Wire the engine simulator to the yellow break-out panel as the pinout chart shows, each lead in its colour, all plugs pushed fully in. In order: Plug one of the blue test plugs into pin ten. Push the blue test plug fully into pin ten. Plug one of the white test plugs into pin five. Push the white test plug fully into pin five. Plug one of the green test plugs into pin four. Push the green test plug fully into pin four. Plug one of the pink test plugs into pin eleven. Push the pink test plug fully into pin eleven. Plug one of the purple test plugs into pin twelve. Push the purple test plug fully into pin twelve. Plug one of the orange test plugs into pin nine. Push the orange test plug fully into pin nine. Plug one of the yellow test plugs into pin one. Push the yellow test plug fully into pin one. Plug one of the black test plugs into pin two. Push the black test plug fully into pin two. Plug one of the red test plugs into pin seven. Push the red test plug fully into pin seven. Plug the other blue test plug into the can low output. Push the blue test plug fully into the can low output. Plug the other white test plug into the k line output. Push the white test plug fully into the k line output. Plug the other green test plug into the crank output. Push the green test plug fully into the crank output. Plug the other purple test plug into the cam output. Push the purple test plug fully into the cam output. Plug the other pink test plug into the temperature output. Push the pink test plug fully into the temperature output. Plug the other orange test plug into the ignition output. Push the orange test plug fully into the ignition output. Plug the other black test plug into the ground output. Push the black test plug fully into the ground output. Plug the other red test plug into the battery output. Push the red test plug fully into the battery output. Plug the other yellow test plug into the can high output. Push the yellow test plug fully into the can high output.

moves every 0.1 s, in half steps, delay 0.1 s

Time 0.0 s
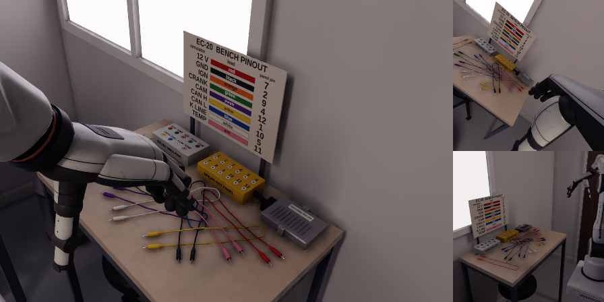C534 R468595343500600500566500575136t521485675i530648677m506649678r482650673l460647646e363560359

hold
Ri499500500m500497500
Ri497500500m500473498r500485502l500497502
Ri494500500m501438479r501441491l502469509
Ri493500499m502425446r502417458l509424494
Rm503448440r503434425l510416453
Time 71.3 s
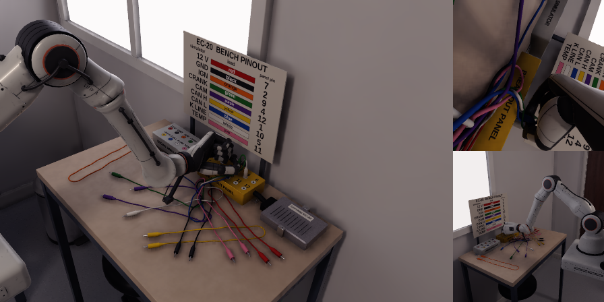C534 R522674487596526508492499600000t519555655i526578659m509564589r485561579l468560572e424564415

R500506498
R498506498
R497504496
R495502497
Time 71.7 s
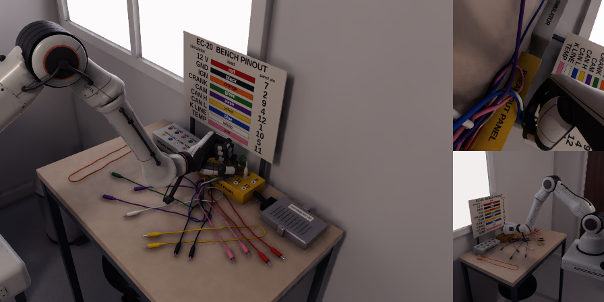C534 R522674487596526508492499600000t519555655i526578659m509564589r485561579l468560572e424564415

R496502499
hold
R498504498
hold
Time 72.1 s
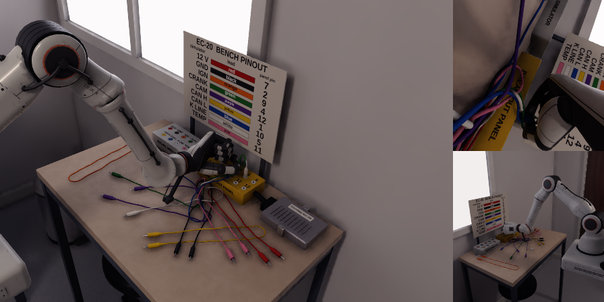C534 R522674487596526508492499600000t519555655i526578659m509564589r485561579l468560572e424564415

R498506498
R496504499
R492502500
R492502502
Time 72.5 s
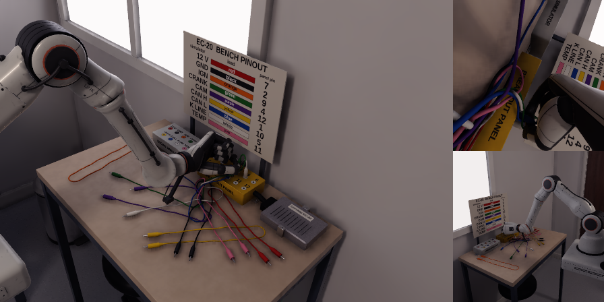C534 R522674487596526508492499600000t519555655i526578659m509564589r485561579l468560572e424564415

R494500501
R496498501
R498500498
R500502498
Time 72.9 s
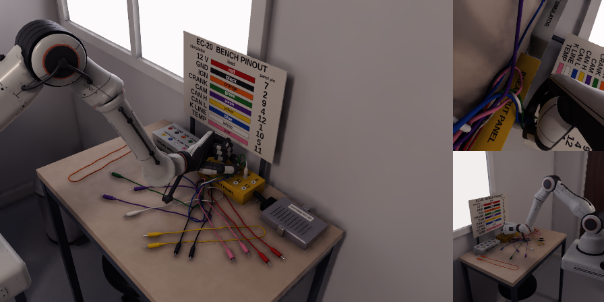C534 R521674488596526508492499600000t519555655i526578659m509564589r485561579l468560572e424564415

R500504498
hold
R498506498
R500504498
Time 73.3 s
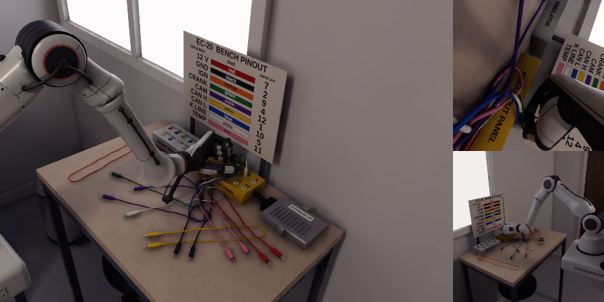C534 R521674488596526508492499600000t519555655i526578659m509564589r485561579l468560572e424564416

R502502500
hold
R502498498
R504498497
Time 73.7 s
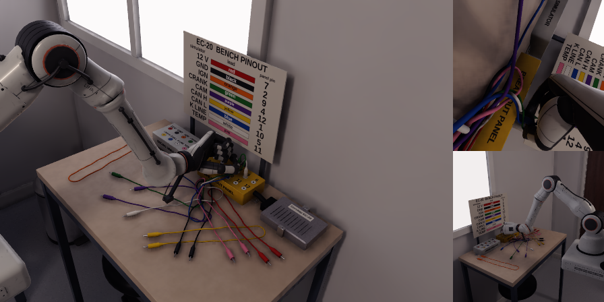C534 R522674488596526508492499600000t519555655i526578659m509564589r485561579l468560572e424564415

hold
R504496497
R501498496
R501500496t509526484i506473481
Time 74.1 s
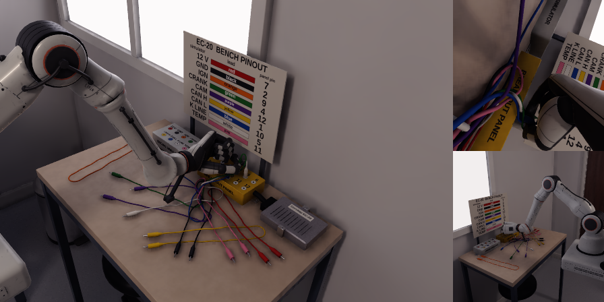C534 R522674488596526508492499600000t519555655i526578659m509564589r485561579l468560572e424564415

R498502498t508522488i505477485m500500499r500501499l501500499
R498506498t507519490i504480487m500500498
Rt508521489i505478486m500500499l501500500
R495506497t508524487i505476484
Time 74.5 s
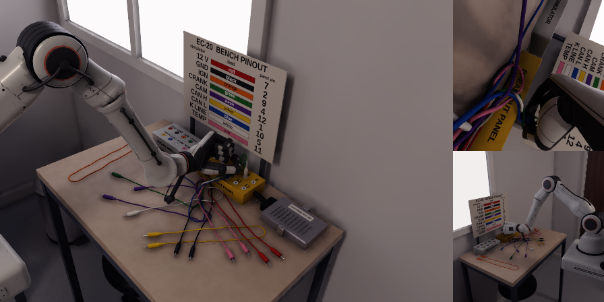C534 R523674488596526508492499600000t519555655i526578659m509564588r485562578l468560571e425564415

R495504497t509526485i506474482m500500501
R497502494t509527484i506473481
hold
R497500493
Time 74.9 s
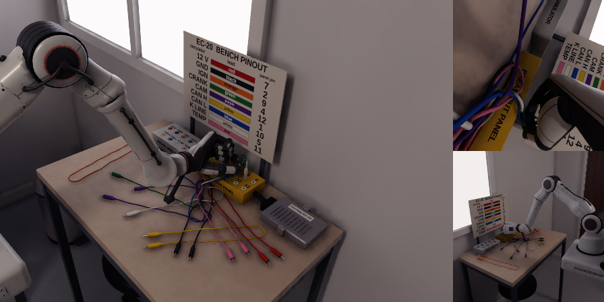C534 R522674488596526508492499600000t519555655i526578659m509564588r485562579l468560571e425564415

R497498493
R497500493
R495498495
Rt509526485
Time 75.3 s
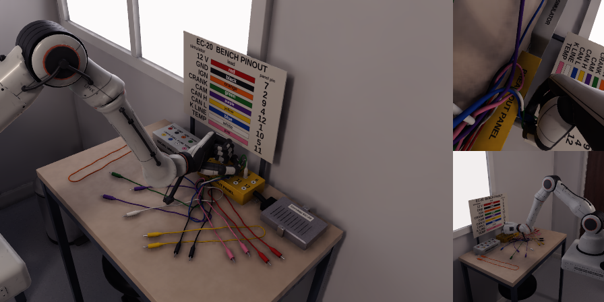C534 R522674487596526508492499600000t519555655i526578659m509564588r485562579l468560572e424564415

R498500500t509526484
R500504500t508522487i505477484m500500499
R500504500t507518490i503481488m500501498r500501498l500501499
R498506500t507517491r500500499
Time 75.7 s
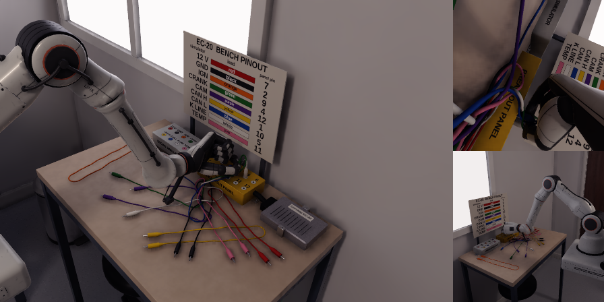C534 R522674487596526508492499600000t519555655i526578659m509564588r485562579l468560571e424564415

R498506498t507520489i503479486m500500501l501500500
R495504497t507523487i502477484r500499501l501499501
R493502495t508525486i503475483
R491502496t509528484i504473481
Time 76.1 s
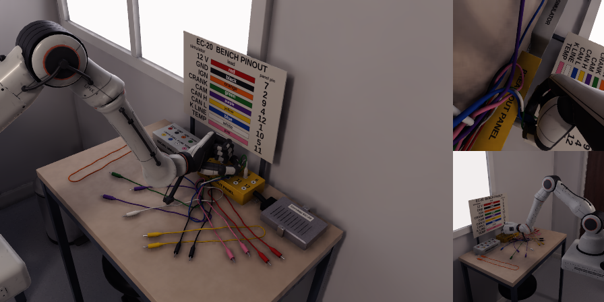C534 R522674487596526508492499600000t519555655i527578659m509565588r486561578l468560571e424564415

R493498497
R498500500t509528483i506472480
R502502500
R500504498
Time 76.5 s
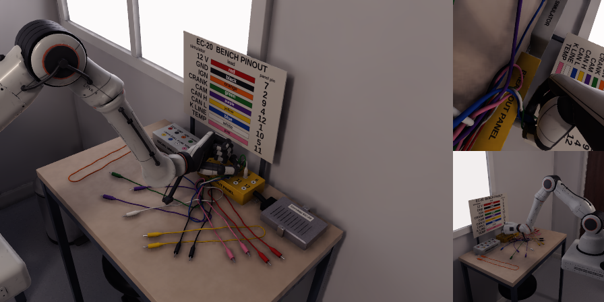C534 R522674487596526508492499600000t520555655i526578659m509565588r486561579l468560571e424563415

R500506498
hold
R496506499
R493502497
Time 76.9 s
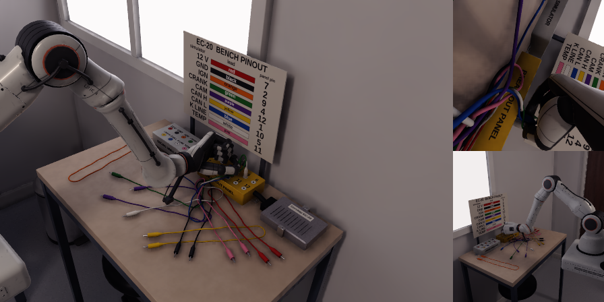C534 R522674487596526508492499600000t519555655i526578659m509565588r486561579l468560571e424564415

R493502497
R492500500
R490500502
hold
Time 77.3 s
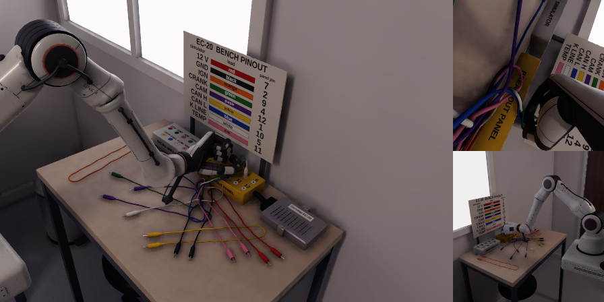C534 R521674487596526508492499600000t520555655i526578659m509565588r486561579l468560571e424563415

R496498501
R496498503
R498500502
R500502500
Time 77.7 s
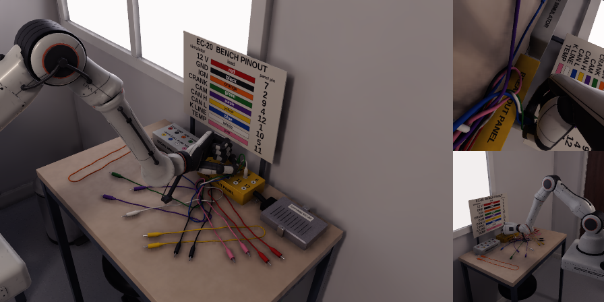C534 R521674488596526508492499600000t520555655i526578659m509565588r486561579l468560571e424563415

R500504498
hold
R499504496
R502502498
R502500500
hold
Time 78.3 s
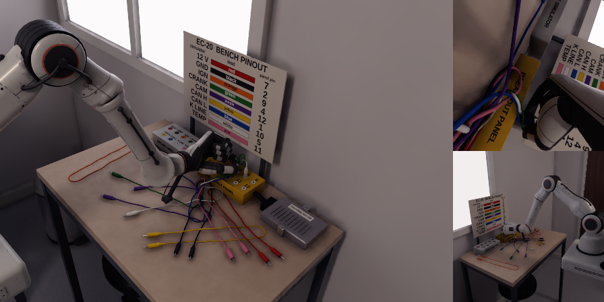C534 R521674488596526508492499600000t519555655i526578659m509565588r486561579l468560571e424564416

R502498500
R504498499
R504496501
hold
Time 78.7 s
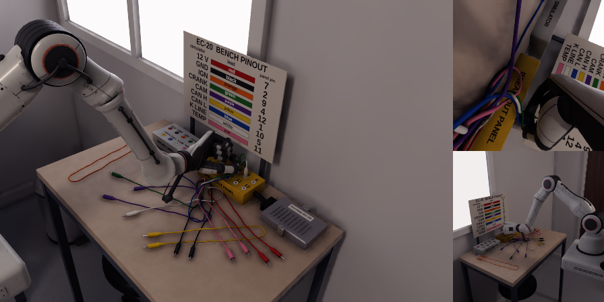C534 R521674488596526508492499600000t519555655i526578659m509565588r486561579l468560571e424564416

R502496500t509527484i506473481
R502500498t508523487i505476484m500500499r500501499
R500504498t507519490i504480487m500501498r500502498l500501499
R498506498t506515493i503484490
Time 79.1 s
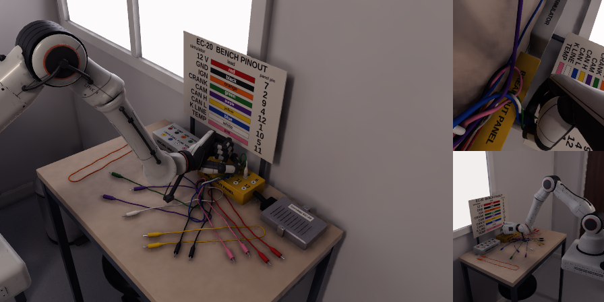C534 R522674488596526508492499600000t519555655i526578659m509565588r486561579l468560571e424564416

R500506498m500499500r499500500l501500500
R500506498t507518491i504481488m500499501r500499501
R500506498t508521489i505479486m500499502l501499501
R498508498500500498500t508523487i505476484
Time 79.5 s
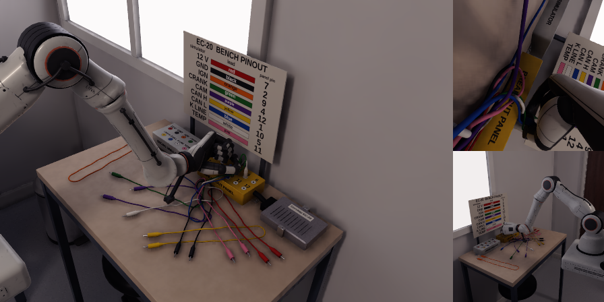C534 R522675489596526508492499600000t520555655i526578659m509564587r486562578l468560571e425565416

R497510496t509526485i506474482l501500501
R497508496502500498500t509528483i506472480
hold
R497506496500500500500
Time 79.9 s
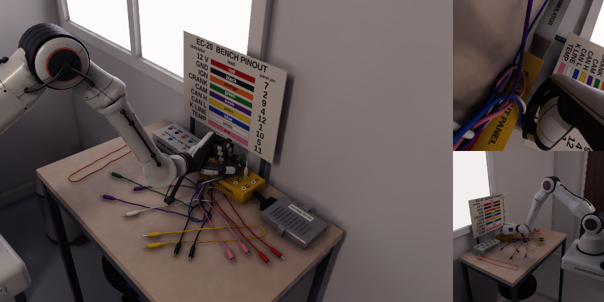C534 R522675489597524508492499600000t519555655i526578659m509564589r486562579l468560572e425566416

R499504496
R497504496
R497502496
R495500497
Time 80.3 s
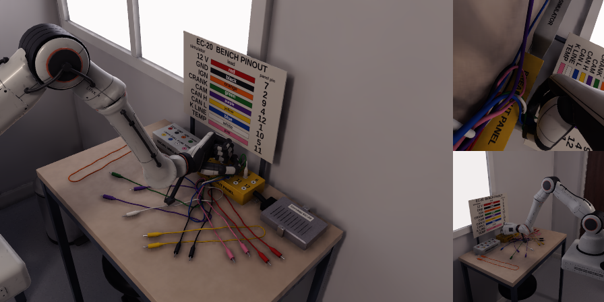C534 R522675489597524508492499600000t520555655i526578659m509564589r486562579l469560572e425565416

hold
R496500499
R498498500
R500498502
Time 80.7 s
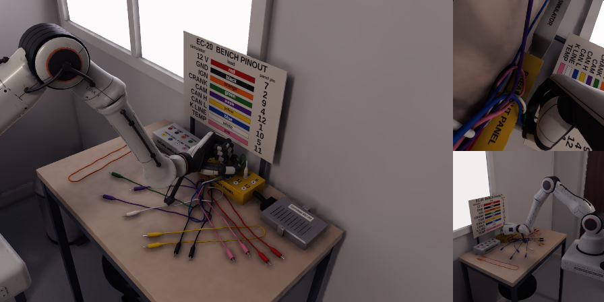C534 R522675488597524508492499600000t520555655i526578659m509564589r486562579l469560572e425565416

R498502500
hold
R498504500
R498504502
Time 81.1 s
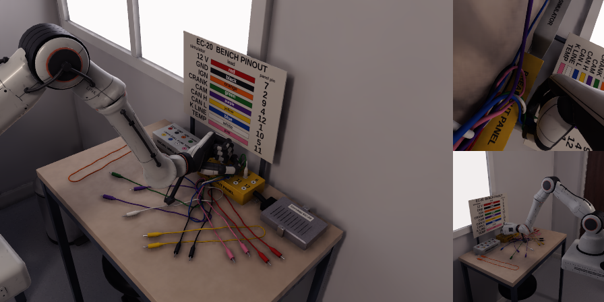C534 R522675489597524508492499600000t520555655i526578659m509564589r486562579l469560572e425565416

R500504502
R500500498
hold
R498502498
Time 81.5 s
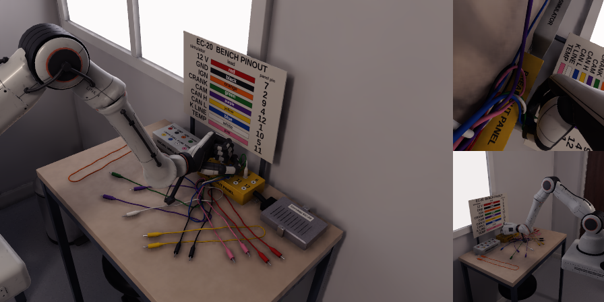C534 R522675489597524508492499600000t520555655i526578659m509564589r486562579l469560572e425565416

R498504498
R498506498
R497506496
R499504496
R499502494
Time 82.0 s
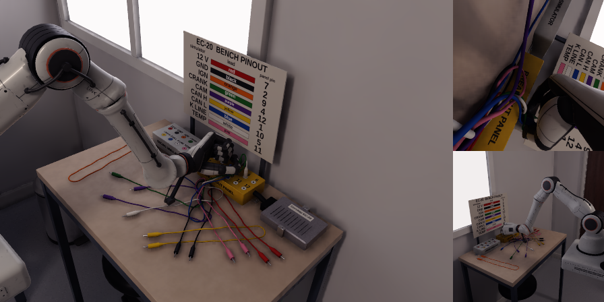C534 R522675489597524508491499600000t520555655i526578659m509564589r486562579l469560572e425566416

hold
R497500494
R497500493
hold
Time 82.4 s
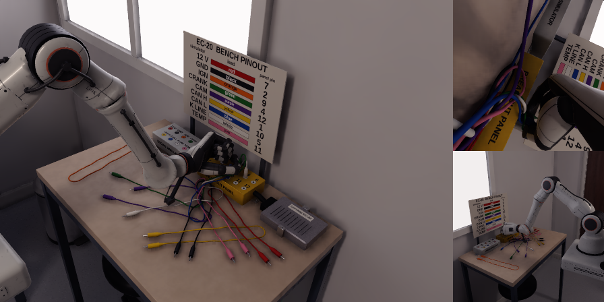C534 R522675488597524509492499600000t520555655i526578659m509564589r486562579l469560572e425565416

R497498494
R495500497
R497502496
R498504498
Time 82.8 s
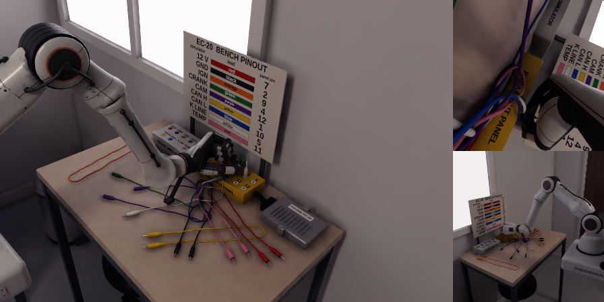C534 R522674488597524508492499600000t520555655i526578659m509564589r486562579l469560572e425565416

R498506498
R499506496
R497506496
R496504499
R494502499
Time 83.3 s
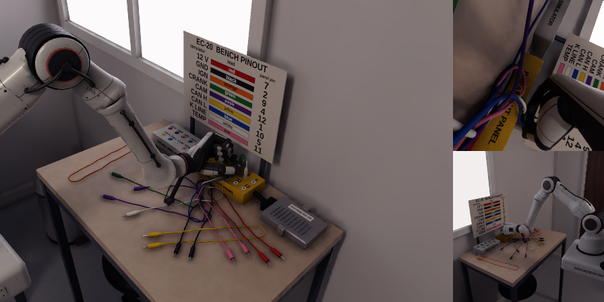C534 R522675488597524508492499600000t520555655i526578659m509564589r486562579l469560572e425565416

hold
R496500503
R496500499
R498502498
